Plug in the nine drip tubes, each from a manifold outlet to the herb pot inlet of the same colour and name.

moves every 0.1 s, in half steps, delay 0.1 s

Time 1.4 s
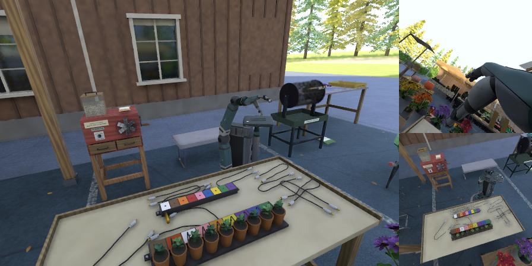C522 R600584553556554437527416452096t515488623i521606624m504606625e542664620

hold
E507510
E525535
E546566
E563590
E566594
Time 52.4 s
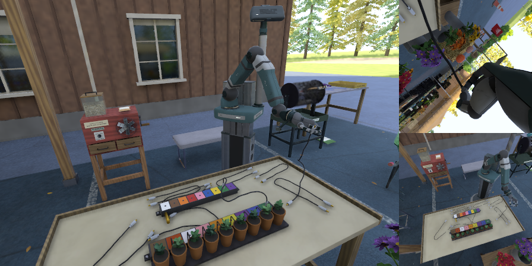C522 R626586457487503401597520488002t518533607i519556608m507544565e580506556

R511360495
R508370497t501517490i505479482
R506382497
R504394499500500500500
R502406498
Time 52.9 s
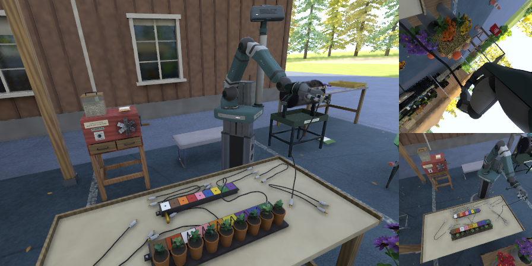C522 R628551455488503401597520489002t518533606i519556608m507544564e571493574

R502414500
R500420500
R500424500
R500434500
R500448500
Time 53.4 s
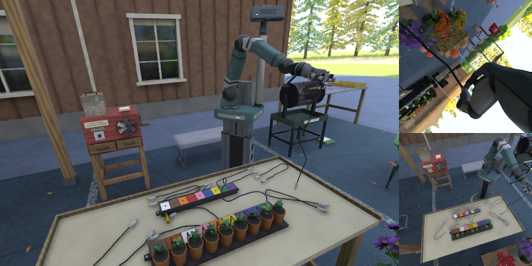C522 R628530455488503401597520489002t518533606i519556608m507544564e566489582

R500462500
R500474500i505478481m500501499
R498488500
hold
R500500500
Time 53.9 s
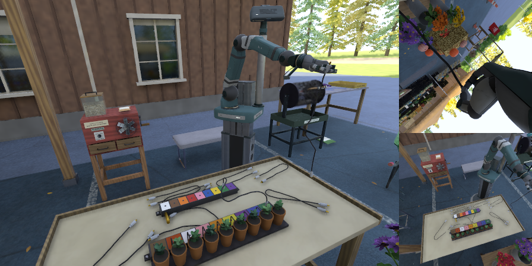C522 R628523455488503401597520489002t518533606i519556608m507545563e565488584

hold
hold
R505500507500498500500
R510500513
R515502520500496500500
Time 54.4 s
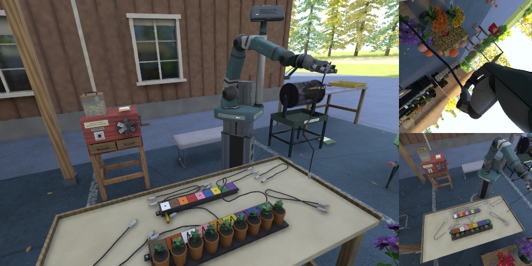C522 R629523456489503401597520489002t518533606i519556608m507545563e565488584

R517504524500496500500
R519506527500494500500
R519506527500494500500
R519508525500494500500
R519508525500494500500
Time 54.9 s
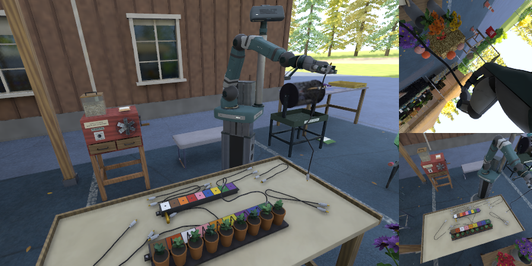C522 R634524462493502400598520494002t518533606i519556608m507545563e565487587

R521506525500494500500
R521506527500494500500t500517491i505478480
R521504527500494500500
R519506527502494500500
R513520524502496498500
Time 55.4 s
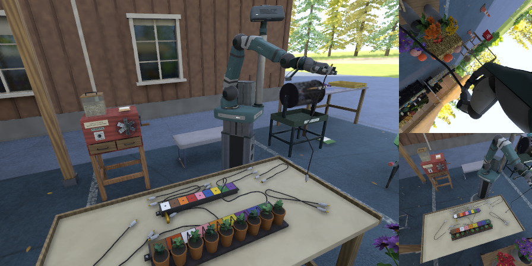C522 R639526469498502400598520498002t517533607i519556608m507545563e564486590

R504536517503498496500
R483554506508504489500
R459568492517510482500
R430578479524520471500
R409582468532526460500
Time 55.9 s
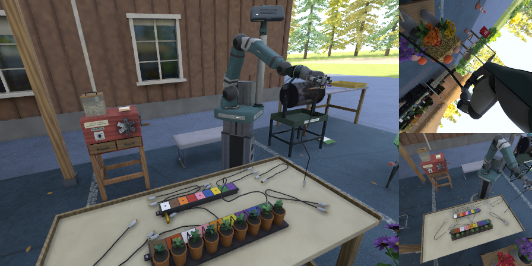C522 R635539471495511401599511496002t516534606i519556608m507545563e565487589

R402584465537532450500
R400584464540534443500
R404584467541536437500
R407582469539538435500t502516492i505478479
R411580470535538432500
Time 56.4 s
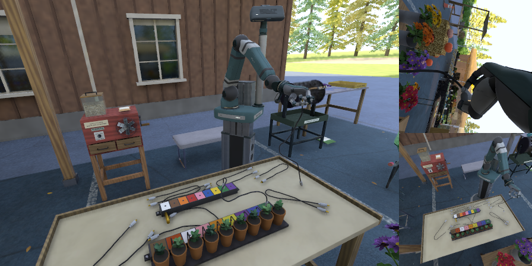C522 R610562463483550415588469464002t516534606i519556608m507545563e564488582

R413580470533540432500
R415580470532540430500
R417578469528540429500
R422578465526540429500
R424578464524542429500
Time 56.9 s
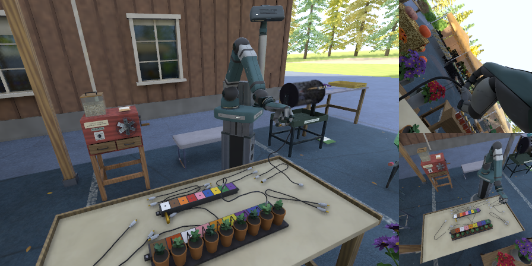C522 R590584456498578437539443428002t516534606i519556608m507545563e562493569

R426576464522542428500
R426576466518542428500
R428574466516542427500
R430572466514542427500t504516493
R430564466512542427500
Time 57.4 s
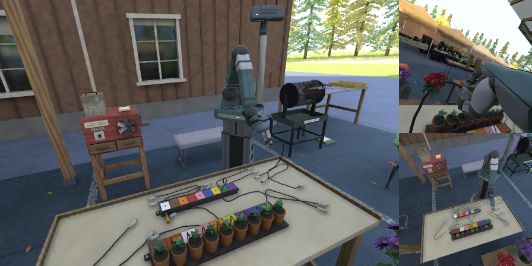C522 R573604447530579447473454416002t515534606i519555607m507545563e558504552

R432556467512542427500
R437550471509540433500
R445550474506536442500
R456558480504528454500
R468568486502520468500
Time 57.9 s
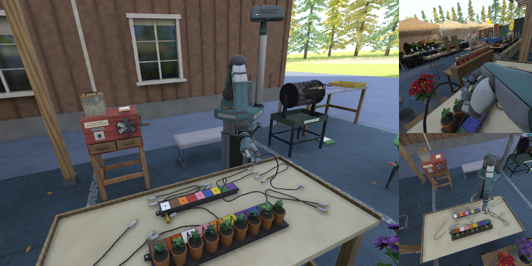C522 R559618439552558438428491431002t515533607i519555607m507545563e552517540

R481582493502510484500
R490592499501504494500
R496598497
R499600492
R501602478
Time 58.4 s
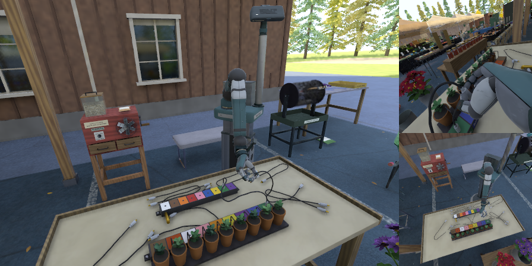C522 R556641437554553435423500436002t515533607i519555607m507545563e550534529

R501598466
R502584458
R502568456
R501546464500500500500
R499528476
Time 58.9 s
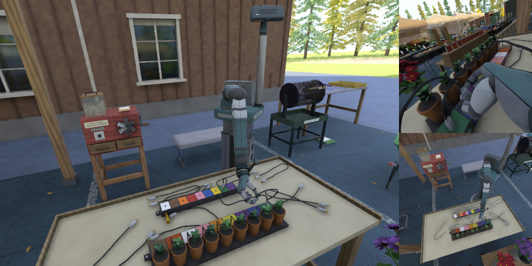C522 R557663427555553435424500436003t516533607i519555607m507545563e550558522

hold
R498502498
hold
R498500500
hold
